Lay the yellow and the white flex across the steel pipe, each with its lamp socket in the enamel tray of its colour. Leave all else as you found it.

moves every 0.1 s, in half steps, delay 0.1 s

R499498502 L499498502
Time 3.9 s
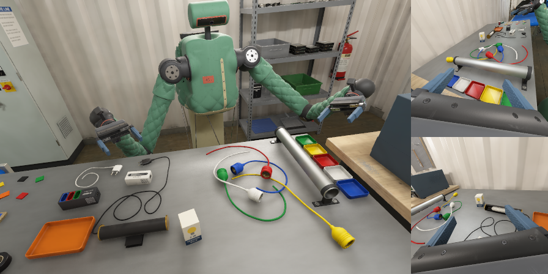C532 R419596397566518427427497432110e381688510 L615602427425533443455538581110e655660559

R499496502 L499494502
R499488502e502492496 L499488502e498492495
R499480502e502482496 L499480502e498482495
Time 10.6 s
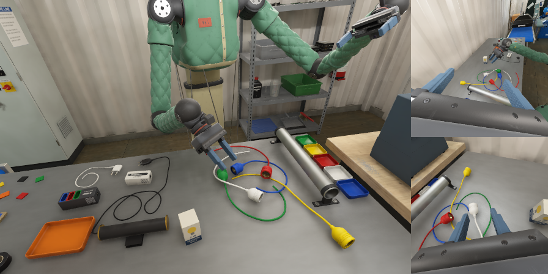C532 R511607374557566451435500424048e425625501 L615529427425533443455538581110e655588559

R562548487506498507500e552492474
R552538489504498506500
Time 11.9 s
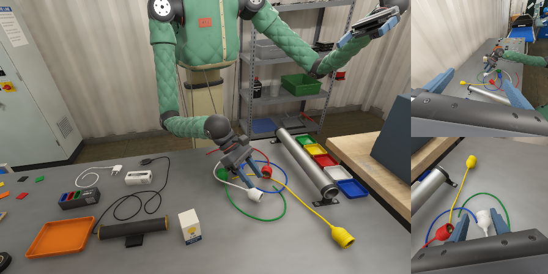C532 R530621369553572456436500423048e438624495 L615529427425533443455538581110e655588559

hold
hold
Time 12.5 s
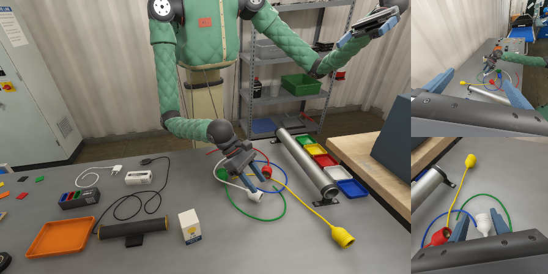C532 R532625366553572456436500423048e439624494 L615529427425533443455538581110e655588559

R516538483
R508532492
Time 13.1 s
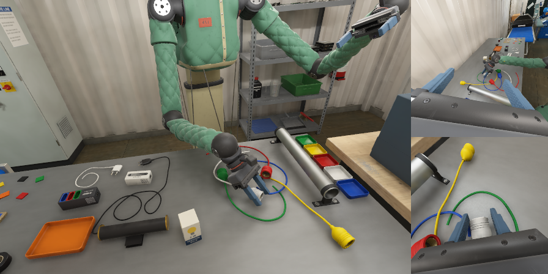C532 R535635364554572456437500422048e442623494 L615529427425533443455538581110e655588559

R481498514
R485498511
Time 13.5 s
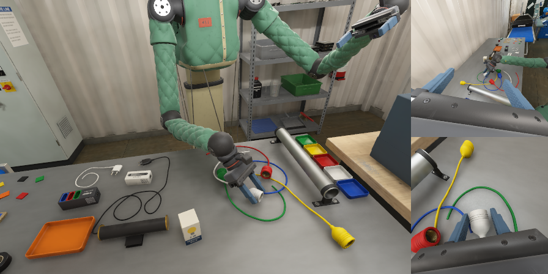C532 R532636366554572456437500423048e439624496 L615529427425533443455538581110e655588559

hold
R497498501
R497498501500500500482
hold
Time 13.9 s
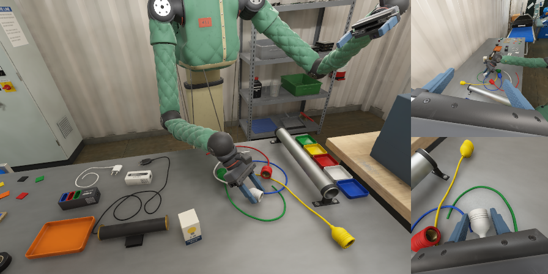C532 R532636366554572456437500423048e439624496 L615529427425533443455538581110e655588559

hold
hold
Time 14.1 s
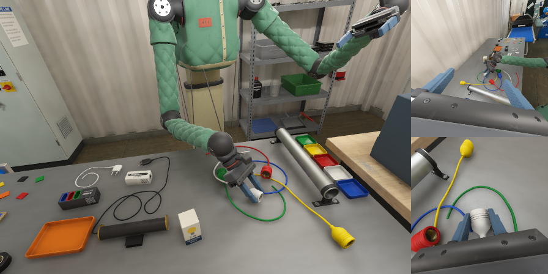C532 R532636366554572456437500423038e439624496 L615529427425533443455538581110e655588559

R497492501
R497474503e513496490
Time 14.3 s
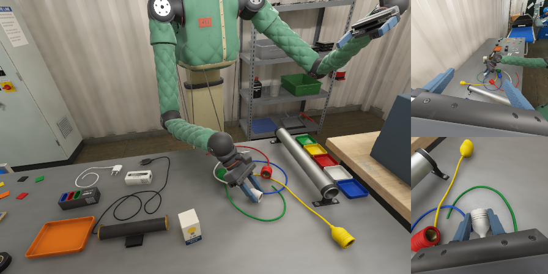C532 R532636366554572456437500423036e439624496 L615529427425533443455538581110e655588559

R497448503500500500492e513494484
R498422504500498500500e510488472
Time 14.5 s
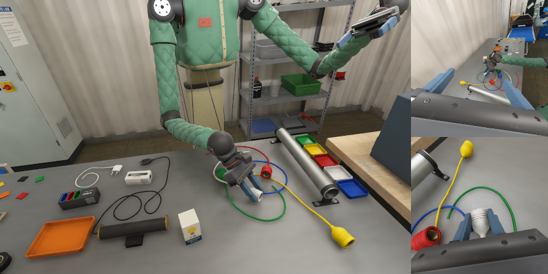C532 R531634366554572456437500423036e439624496 L615529427425533443455538581110e655588559

R496402505502496501500e506482459
R494394508503494503504e505478452
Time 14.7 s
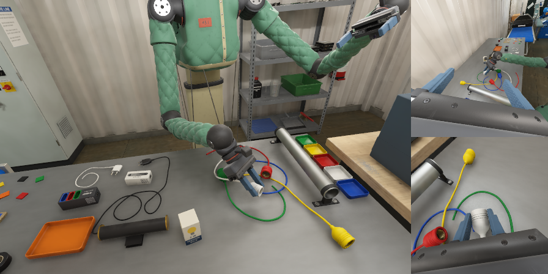C532 R532626366554572456437500422035e439624494 L615529427425533443455538581110e655588559

R494392510503490503500e505474446
R496390514505488504500e507470442
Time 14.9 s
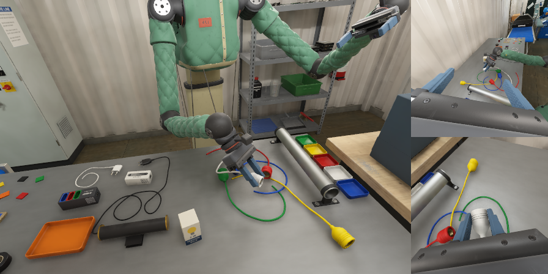C532 R531615367554573458438500421035e439622490 L615529427425533443455538581110e655588559

R501392518505488504500e512468440
R523404533504488506500e522470446
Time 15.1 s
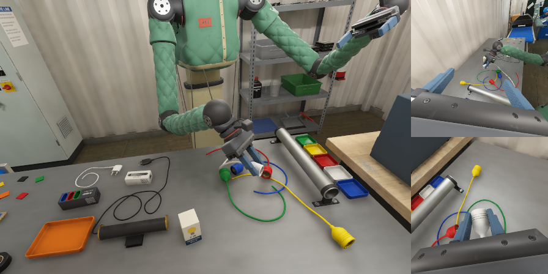C532 R531605368554574461442500419035e439619485 L615529427425533443455538581110e655588559

R546424545504486506500e529472451
R571454553506486507500e514468450
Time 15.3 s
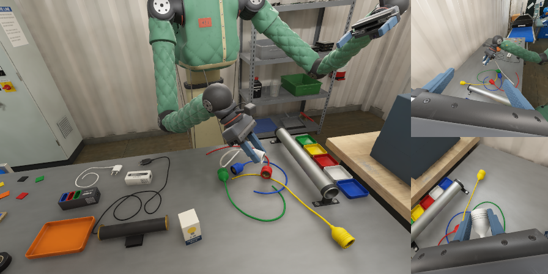C532 R533594371554576464445500416035e440617480 L615529427425533443455538581110e655588559

R582482558506486507500e517474459
R587504556503486508500e539484479
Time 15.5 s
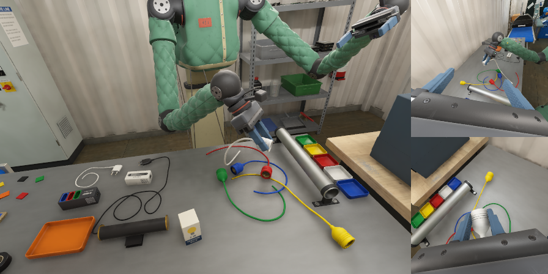C532 R540589377554578468450500414035e442614476 L615529427425533443455538581110e655588559

R594514554504486506500e539482475
R597520549504486506500e530474465
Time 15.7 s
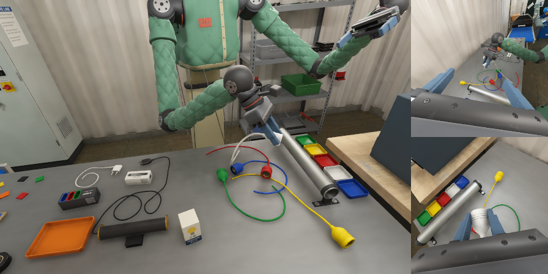C532 R550589382553580472454500411035e445612474 L615529427425533443455538581110e655588559

R592526538503486508500
R594532528504486506500
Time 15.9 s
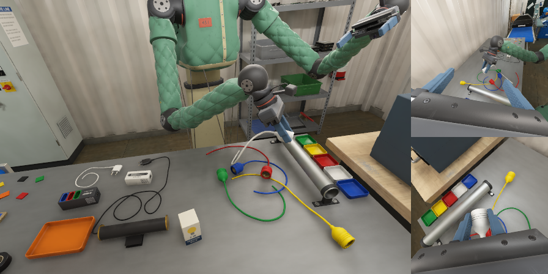C532 R560592387552582476458500409035e447610470 L615529427425533443455538581110e655588559

R596536520502488505500e572482489
R593546515502488505500e574484494
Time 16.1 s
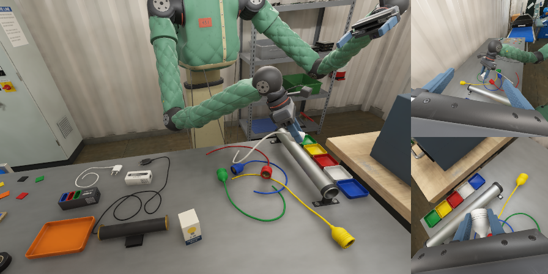C532 R570595390551584480463500407035e452608468 L615529427425533443455538581110e655588559

R586550512502490505500e567480491
R574554509500492504500e538470470
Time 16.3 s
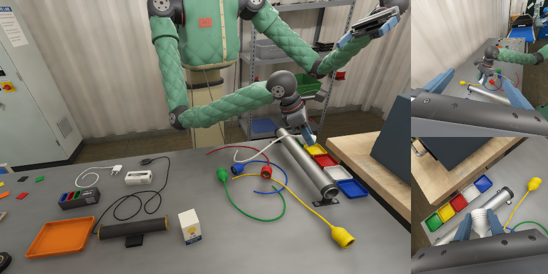C532 R581601392550585483467500406035e460607468 L615529427425533443455538581110e655588559

R564556507500494504500e529470471
R547550502e533482488
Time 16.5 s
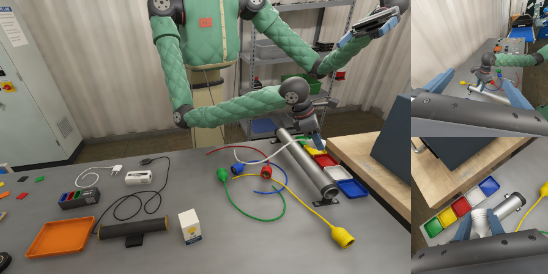C532 R590607393549586485470500405035e464604466 L615529427425533443455538581110e655588559

R535542504500498500500e536492502
R523528503
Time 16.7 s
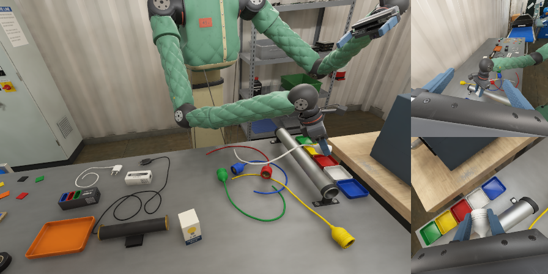C532 R596613393548587486472500404035e466603465 L615529427425533443455538581110e655588559

R516518504
R506506502
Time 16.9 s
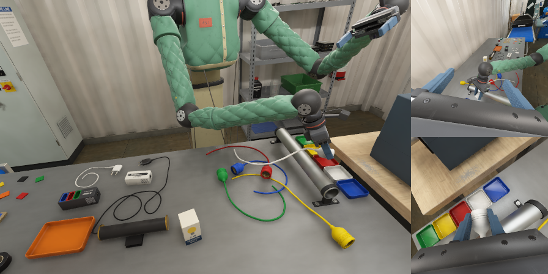C532 R599617393548587486472500404035e468603465 L615529427425533443455538581110e655588559

hold
hold
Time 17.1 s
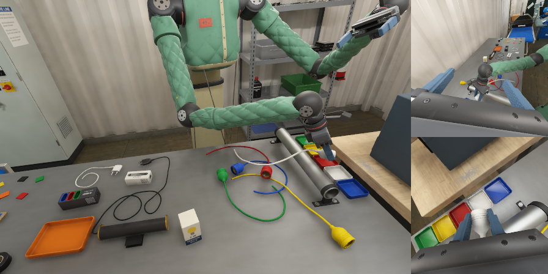C532 R600618393548587486472500404035e469603466 L615529427425533443455538581110e655588559

hold
R497496501
R508502497
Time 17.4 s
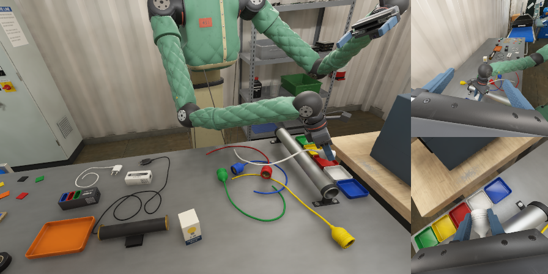C532 R600618393548587486472500404035e469603466 L615529427425533443455538581110e655588559

R525512493
R542524487
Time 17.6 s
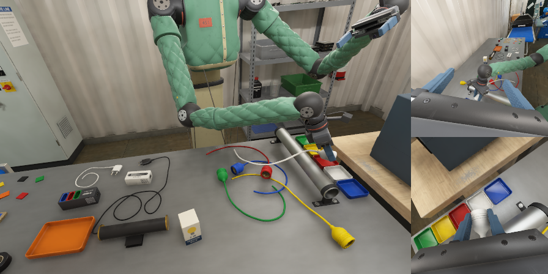C532 R601619393548587486472500404035e470603465 L615529427425533443455538581110e655588559

R552536485e548466479
R545544486e537464474
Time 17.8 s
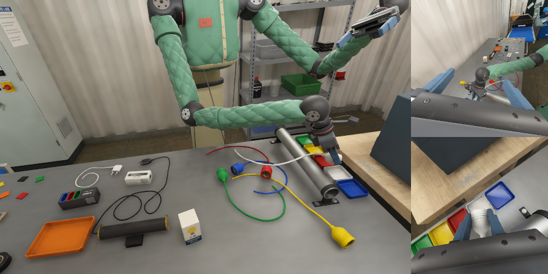C532 R606622391548587486472500404035e473601465 L615529427425533443455538581110e655588559

R524546488
R508544497
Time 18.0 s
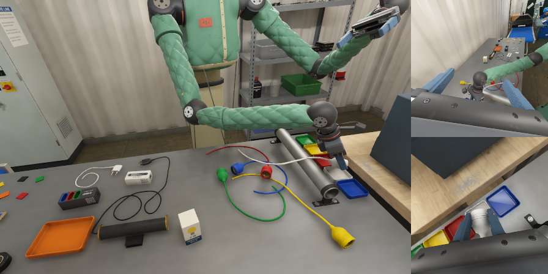C532 R611628389548587486472500404035e476598462 L615529427425533443455538581110e655588559

R499532502
R497518503
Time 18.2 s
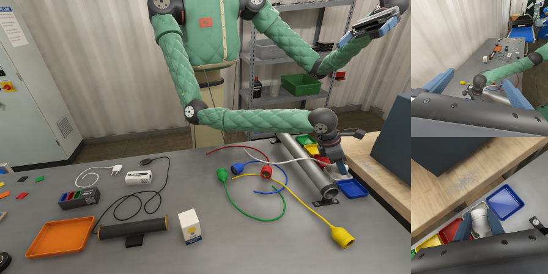C532 R612633389548587486472500404035e477598462 L615529427425533443455538581110e655588559

hold
hold
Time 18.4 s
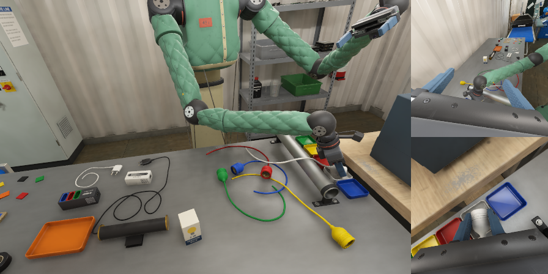C532 R612634389548587486472500404035e477598463 L615529427425533443455538581110e655588559

hold
R497498501
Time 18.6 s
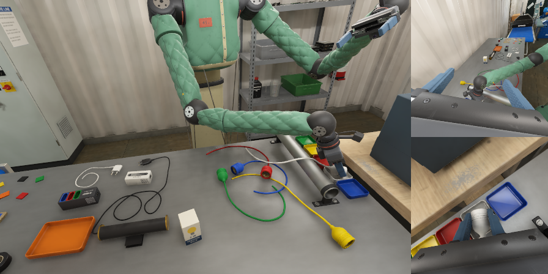C532 R612634389548587486472500404035e477598463 L615529427425533443455538581110e655588559

R497498501501500498527
R497496501
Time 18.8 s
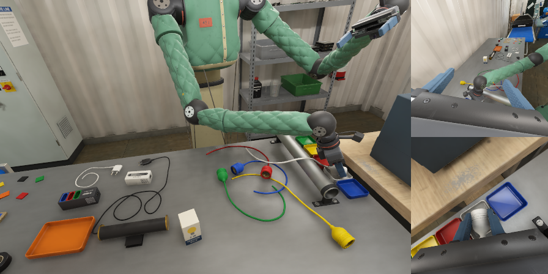C532 R612634389548587486472500404035e477598463 L615529427425533443455538581110e655588559

R497496501500500500500
hold
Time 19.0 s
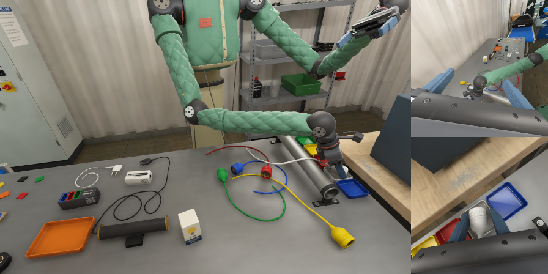C532 R612634389548586486472500404058e477598463 L615529427425533443455538581110e655588559

hold
hold
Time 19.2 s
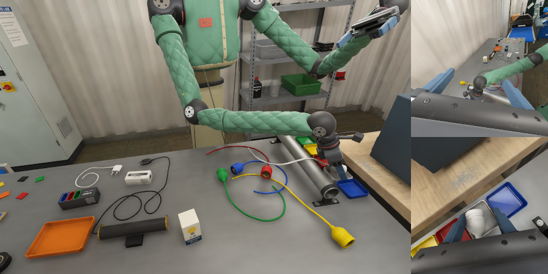C532 R612634389548587486472500404062e477598463 L615529427425533443455538581110e655588559

R497482501
R494460498
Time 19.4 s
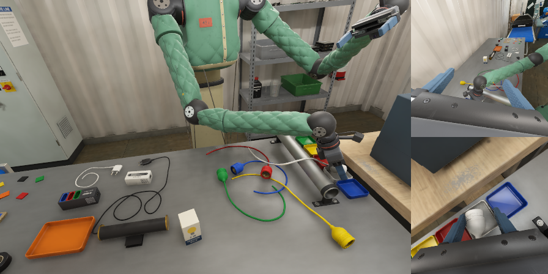C532 R612634389548587486472500404062e477598463 L615529427425533443455538581110e655588559

R491434490500502500500
R488410482499506497500e512474477
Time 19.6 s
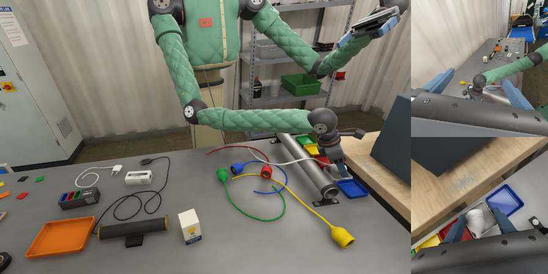C532 R611630388548587486472500404062e477597462 L615529427425533443455538581110e655588559

R481406468500514496500e511476479
R471412449498526495500e504474474
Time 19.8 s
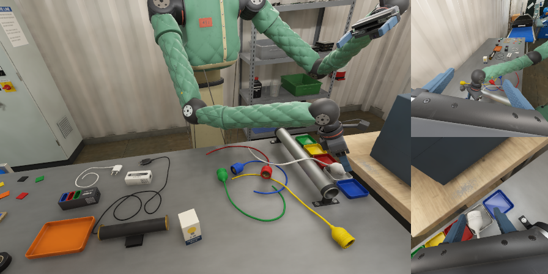C532 R610620386549586484469500405062e476595460 L615529427425533443455538581110e655588559

R464430431496534494500e486462455
R459456422497536492500e478462454
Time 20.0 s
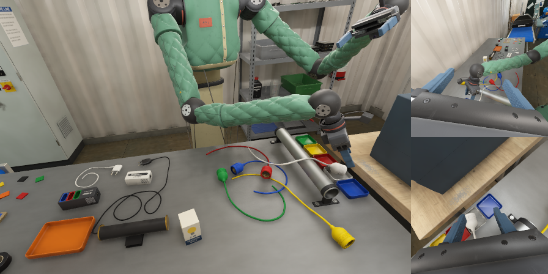C532 R607611380548585478459500409062e475594458 L615529427425533443455538581110e655588559

R453478415497536492500e473462454
R455494421495536491500e478468465
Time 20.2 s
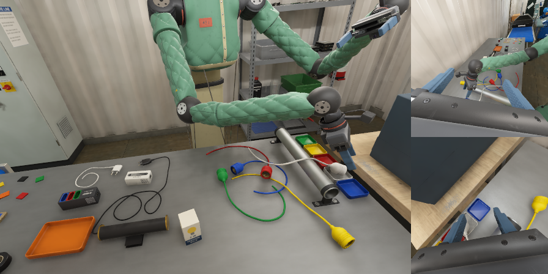C532 R603608371547583471447501415062e472590453 L615529427425533443455538581110e655588559

R454504418492538492500e477462462
R456510423494536493500e479458461
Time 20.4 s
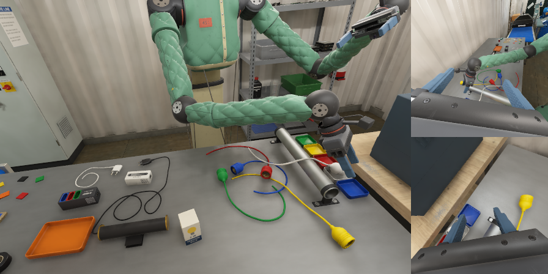C532 R598608362545581463436501423062e468587449 L615529427425533443455538581110e656588559

R456514423493536495500e482450456
R454520423493536495500e483442452
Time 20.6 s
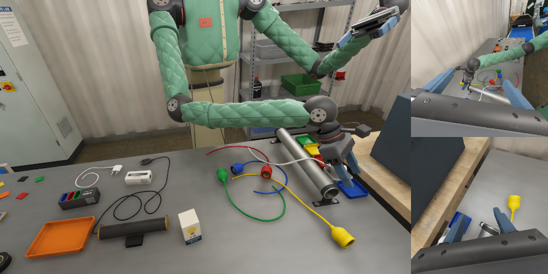C532 R594610354542580456427501432062e464583445 L615529427425533443455538581110e655588559

R453524420492536494500e491438453
R453526424493532495500e503444462
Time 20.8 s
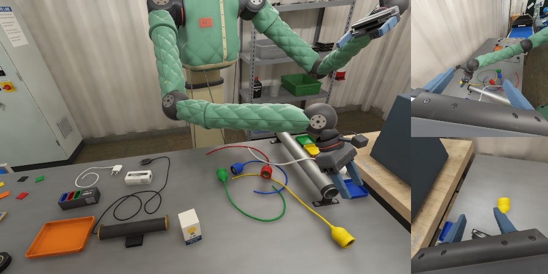C532 R589613345536578449418500443062e460578440 L615529427425533443455538581110e656588559

R460528436495528496500e514450471
R466526447494522498500e519458480
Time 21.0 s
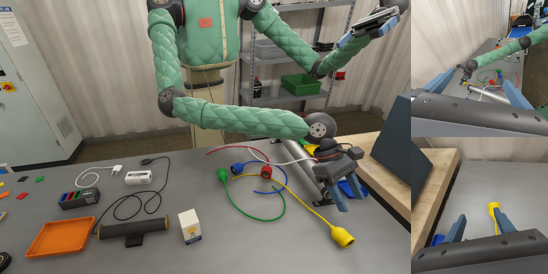C532 R585616337531576443412500452062e458572435 L615529427425533443455538581110e656588559

R474520463496514498500e525470487
R482512475498508499500e525478491
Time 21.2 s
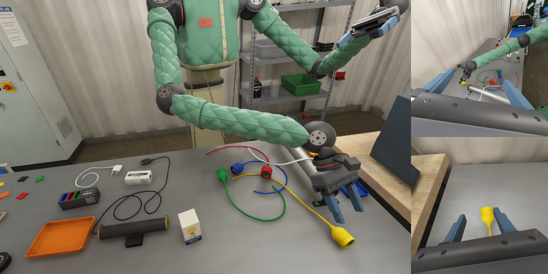C532 R582619332527575439409500459062e458568433 L615529427425533443455538581110e656588559

R488508486e526484495
R493500495500502500500e526490500
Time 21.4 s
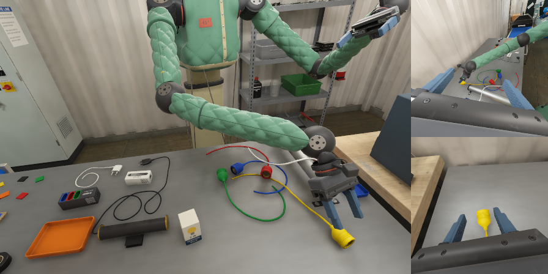C532 R580621329526574438408500461062e458566432 L615529427425533443455538581110e656588559

hold
R498496504
